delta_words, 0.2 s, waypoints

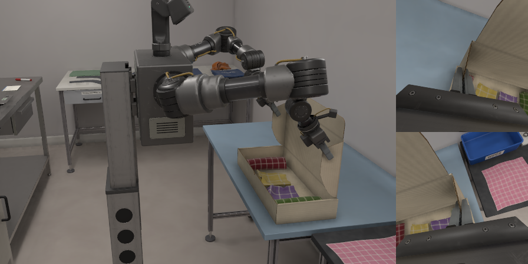R 441 531 1237, 58 82 4, 7 0 -100, 2. L 358 531 1726, 56 82 15, 25 0 -97, 2. Base. Camera 776, 0 34 94, 100 1 0

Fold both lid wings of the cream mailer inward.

R away 8 cw 7 open 2 L right 2 near 6 ccw 7 open 3
